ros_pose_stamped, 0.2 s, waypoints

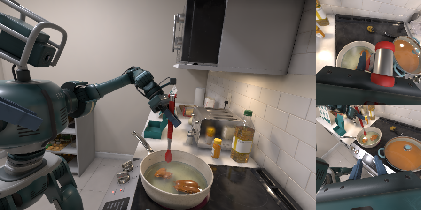R 401 -213 369, 31 73 -61, 92 -38 1, 36. L 561 186 264, 72 -8 -69, -3 -100 9, 13. Base. Camera 691 -378 470, -34 91 -24, 93 36 6
right_pose: {position: {x: 0.4010, y: -0.2134, z: 0.3694}, orientation: {x: -0.745, y: -0.502, z: -0.367, w: 0.241}}
right_gripper: {position: 0.0356}
left_pose: {position: {x: 0.5607, y: 0.1861, z: 0.2643}, orientation: {x: 0.920, y: 0.006, z: 0.389, w: 0.047}}
left_gripper: {position: 0.0134}
base: {forward: 0.0000, left: 0.0000, turn_left: 0.000}

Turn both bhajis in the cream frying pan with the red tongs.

right_pose: {position: {x: 0.4008, y: -0.2133, z: 0.3694}, orientation: {x: -0.745, y: -0.502, z: -0.367, w: 0.241}}
left_pose: {position: {x: 0.5605, y: 0.1861, z: 0.2647}, orientation: {x: 0.920, y: 0.006, z: 0.389, w: 0.047}}
left_gripper: {position: 0.0086}
base: {forward: 0.0000, left: 0.0001, turn_left: 0.000}
